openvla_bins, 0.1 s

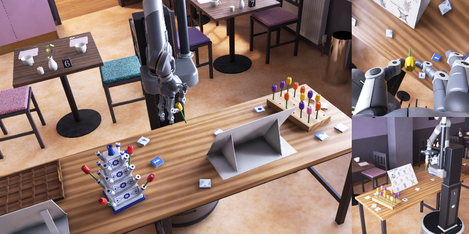R 12 -53 1705, 30 69 66, -59 68 -43, 22, tips 0 -25 176, 30 96 176, 0 21 178, -30 95 176. Base. Camera 1296, -10 -79 -60

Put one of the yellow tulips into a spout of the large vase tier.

110 133 122 127 134 129 13 128 128 128 128 128 128 128 128 128 128 128 128 128 128 128
